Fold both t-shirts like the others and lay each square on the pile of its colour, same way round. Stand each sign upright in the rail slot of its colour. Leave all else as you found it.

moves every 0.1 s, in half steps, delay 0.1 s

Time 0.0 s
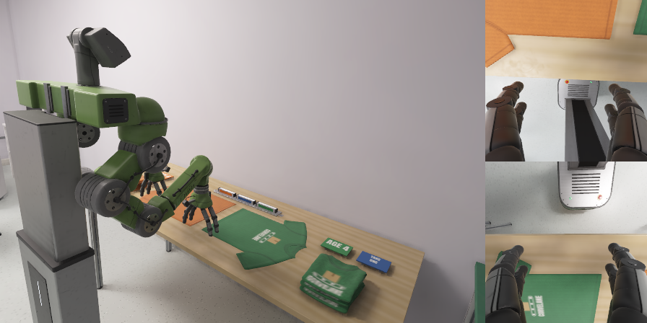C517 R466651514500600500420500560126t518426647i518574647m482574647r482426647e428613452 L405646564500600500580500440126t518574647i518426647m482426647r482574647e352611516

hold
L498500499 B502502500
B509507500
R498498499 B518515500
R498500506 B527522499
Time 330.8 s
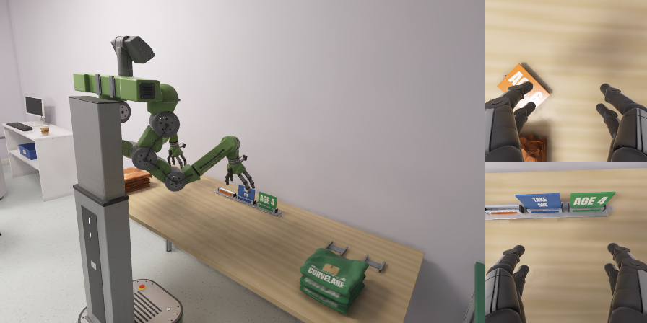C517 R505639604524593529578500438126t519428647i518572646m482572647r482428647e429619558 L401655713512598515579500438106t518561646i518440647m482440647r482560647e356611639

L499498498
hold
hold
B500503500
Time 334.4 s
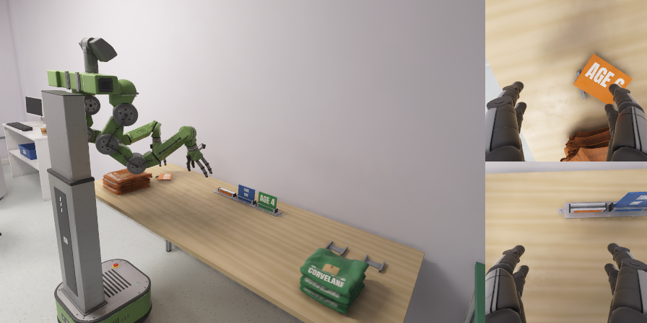C517 R446639652524593529578499438126t519428647i518572646m482572647r482428647e370619606 L362659744506600506556502417126t518574647i518426647m482426646r482574647e304609685

L544512463494528505500
L541510466496528505500
L536510469496528507500
L534512470494528507500
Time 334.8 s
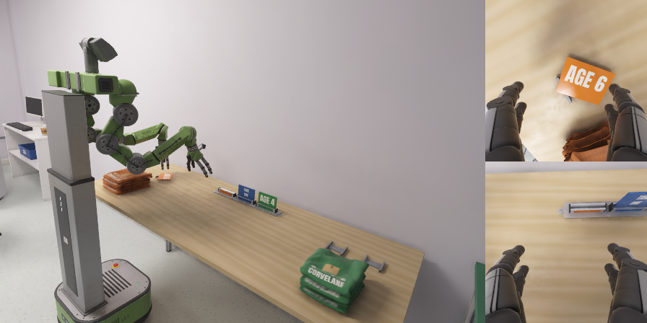C517 R446639652524593529578500438126t519428647i518572646m482572647r482428647e370619606 L372662737501600502538501408126t518574647i518426647m482426646r482574647e311608686

L530512476494524505500
L525512478497518503500
L520510481499516502500
L516512482499514502500
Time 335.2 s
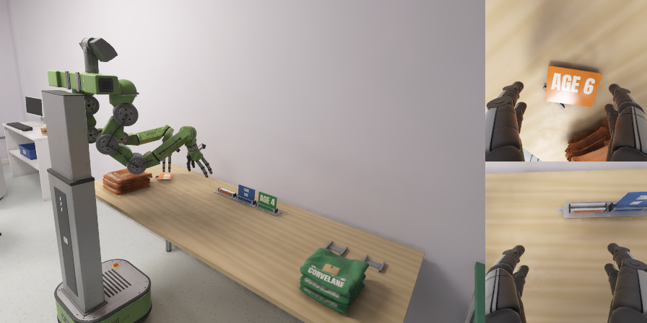C517 R446639652524593529578500438126t519428647i518572646m482572647r482428647e370619606 L378664732497600499523500403126t518574647i518426647m482426646r482574647e316606687

L515508486499512502500
L510510488499510502500
L507508490500510500500
L504506493500508500500
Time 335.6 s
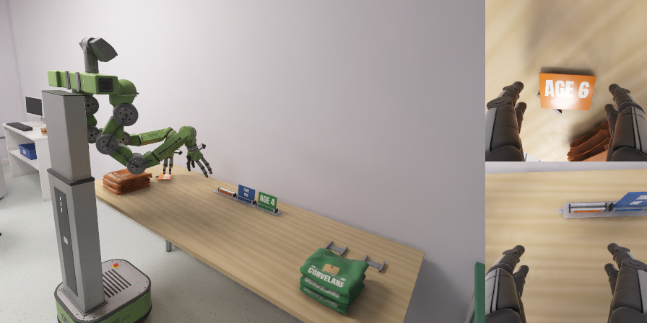C517 R446639652524593529578500438126t519428647i518572646m482572647r482428647e370619606 L381667729495600499514500401126t518574647i518426647m482426646r482574647e319606687

L501504496
hold
L498498499500500500500
L498498499
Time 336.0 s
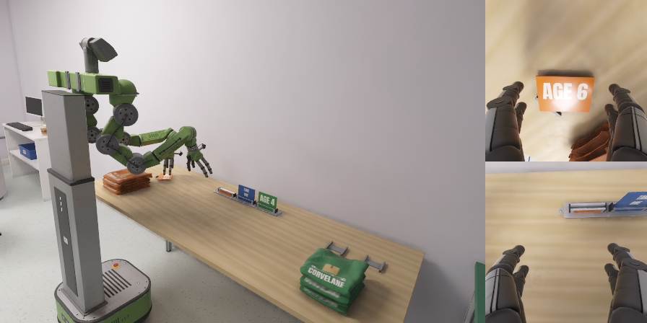C517 R446639652524593529578500438126t519428647i518572646m482572647r482428647e370619606 L382668728495600499511500401126t518574647i518426647m482426646r482574647e320606687

hold
L496504499
L496508501
L494514500
L494514500
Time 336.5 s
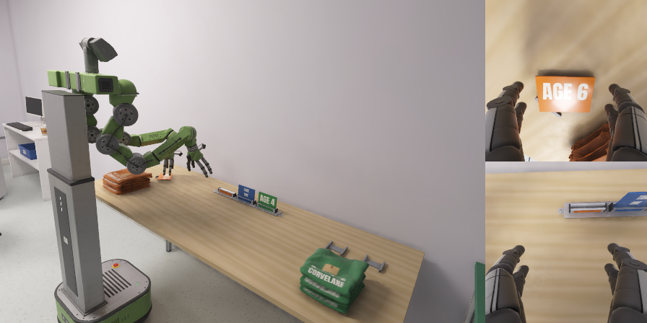C517 R446639652524593529578500438126t519428647i518572646m482572647r482428647e370619606 L381669728495600499511500401126t518574647i518426647m482426646r482574647e320606687

L494518500
L496520501
L496520499
L498518499
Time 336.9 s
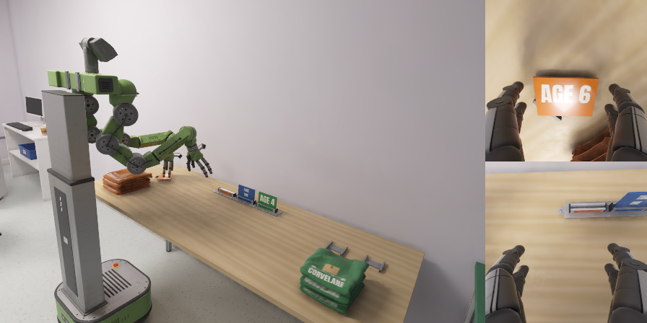C517 R446639652524593529578500438126t519428647i518572646m482572647r482428647e370619606 L380673728495600499511500401126t518574647i518426647m482426646r482574647e319608687

L498520499
L498518499
L498516499
L498512499
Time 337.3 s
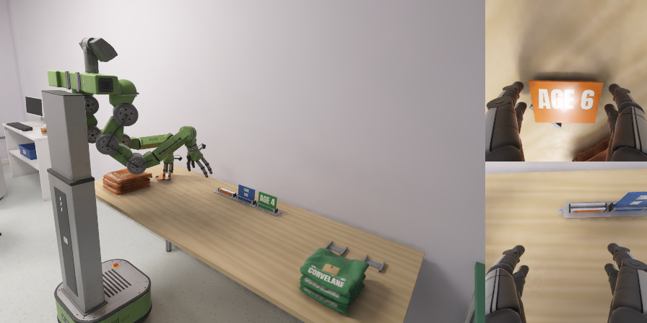C517 R446639652524593529578500438126t519428647i518572646m482572647r482428647e370619606 L380677728495600499511500401126t518574647i518426647m482426646r482574647e319610687

L498506499
hold
hold
hold
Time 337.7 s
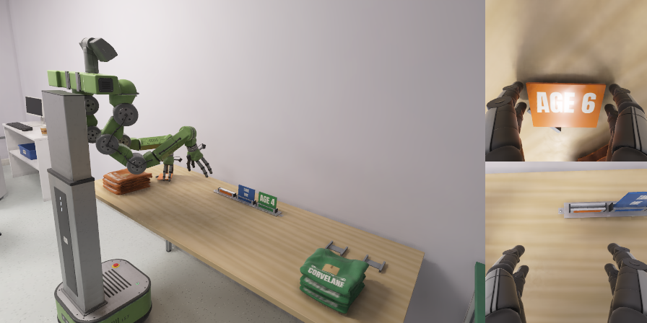C517 R446639652524593529578500438126t519428647i518572646m482572647r482428647e370619606 L381679728495600499511500401126t518574647i518426647m482426646r482574647e319610687

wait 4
Lt500494500i500506500m500506500r500494500
Lt500488500i500511500m500512500r500489500
Lt500495501i500504501m500504501r500496501
Lt500493502i500511503m500511503r500489503
Lt500487503i500521504m500521504r500479504
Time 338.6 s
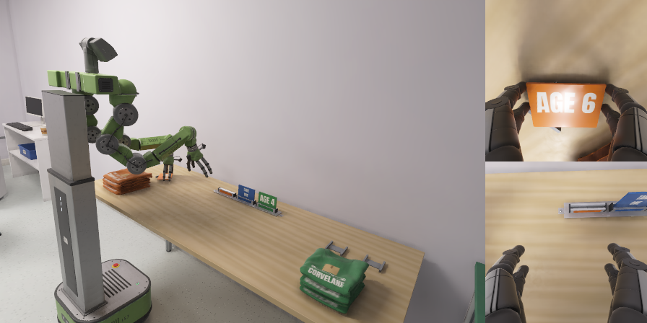C517 R446639652524593529578500438126t519428647i518572646m482572647r482428647e370619606 L381679728495600499511500401119t518567647i518432647m482432647r482568647e319610687

Lt500483503i500527504m500527504r500473504
hold
Li500525503r500475503
Lt500484502
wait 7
L496496499
L496492499
L498486501
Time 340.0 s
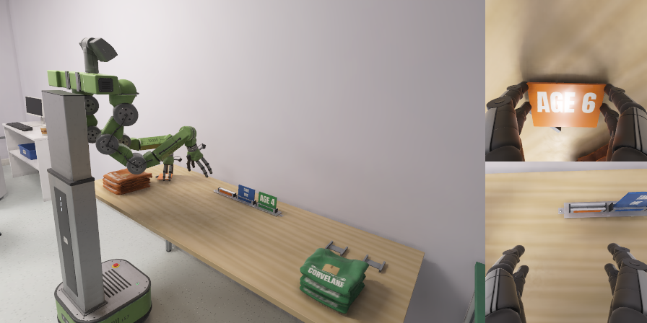C517 R446639652524593529578500438126t519428647i518572646m482572647r482428647e370619606 L380679728495600499511500401114t518565648i518435648m482435648r482565648e319610687

L499482502
L500480500
L499482498
L498482499
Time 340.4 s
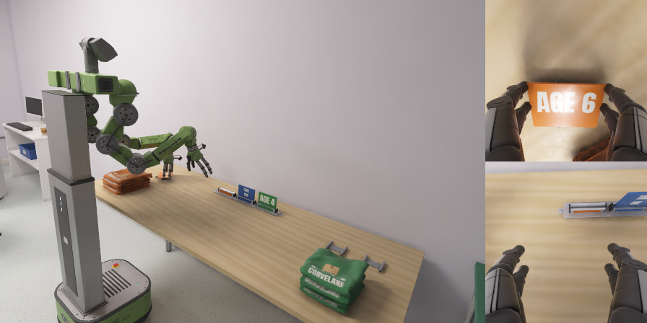C517 R446639652524593529578500438126t519428647i518572646m482572647r482428647e370619606 L380676729495600499511500401114t518565648i518435648m482435648r482565648e319609687

L498482499
L498484499
L498488499
L498492499
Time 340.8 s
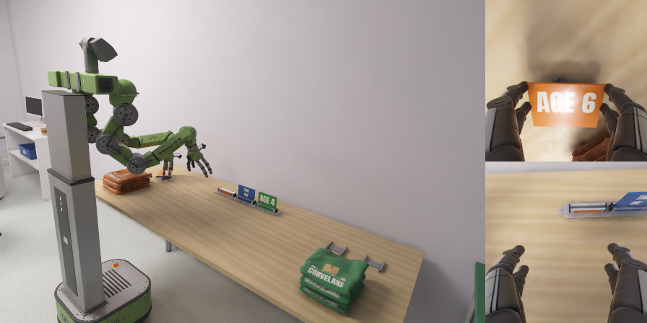C517 R446639652524593529578500438126t519428647i518572646m482572647r482428647e370619606 L380672728495600499511500401114t518565648i518435648m482435648r482565648e319608687

hold
hold
B500499500
B500495500
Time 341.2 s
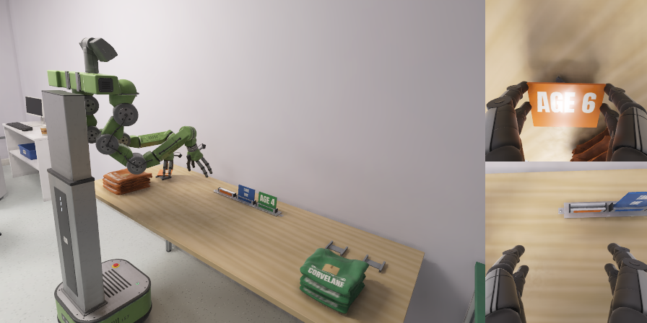C517 R446639652524593529578500438126t519428647i518572646m482572647r482428647e370619606 L380671728495600499511500401114t518565648i518435648m482435648r482565648e319608687

B500487500
B500477500
B500467500
B500458500
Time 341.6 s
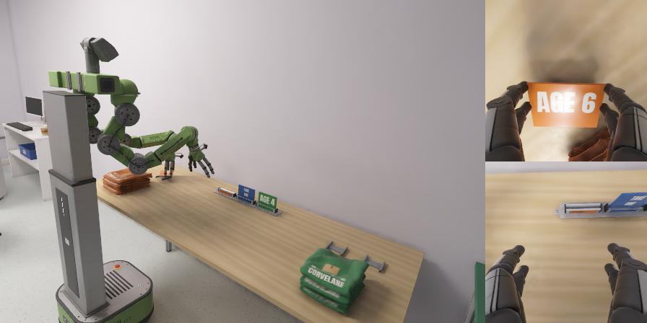C517 R450639648524593529578499438126t519428647i518572646m482572647r482428647e374619602 L385672725495600499511499401114t518565648i518435648m482435648r482565648e323608683

B500451500
B500446500
B500442500
B499440500
